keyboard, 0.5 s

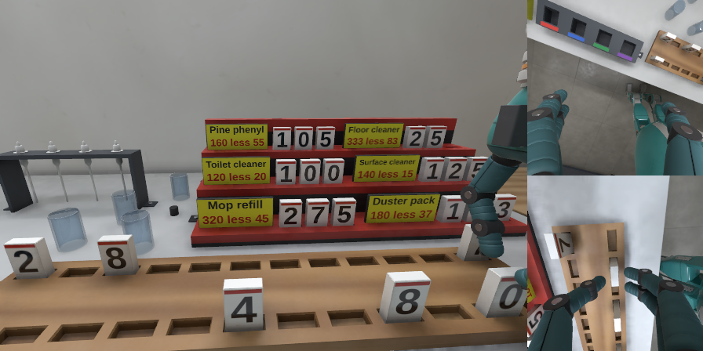R 231 136 182, 0 100 -4, 6 -4 -100, 25, tips 0 -22 145, 12 20 147, -12 21 147. L -390 -80 29, 0 100 0, 93 0 36, 126, tips 0 75 145, 12 -74 147, -12 -74 147. Base. Head -21 18. Camera 215, 0 31 95, 100 0 0

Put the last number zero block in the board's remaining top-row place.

R> d1 f19 i1 x16 thumb 0 9 0 index 0 -11 -1 middle 0 -9 0
